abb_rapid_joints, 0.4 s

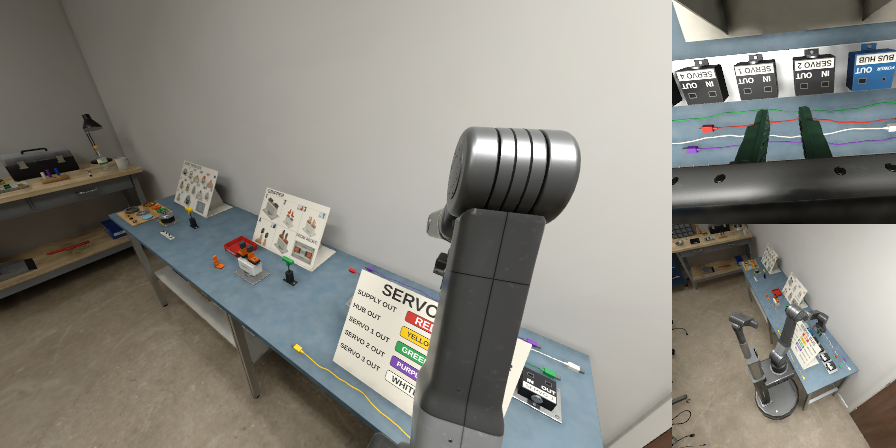R joints -19 31 89 0 60 20, 523 89 216, 0 0 -100, 1 100 0, 28. Torso joints 538. Base. Camera -95 53 755, 71 50 -50, 58 -82 0
MoveAbsJ [-18.9,31.0,89.0,-0.1,60.0,19.7], vmax, fine, tool0;
g_MoveTo 28.3;
Set_torso [537.7];
Set_base [0.0,0.0,0.0];

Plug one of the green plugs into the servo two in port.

MoveAbsJ [-18.2,32.0,88.4,-1.7,60.7,17.4], vmax, fine, tool0;
g_MoveTo 31.3;
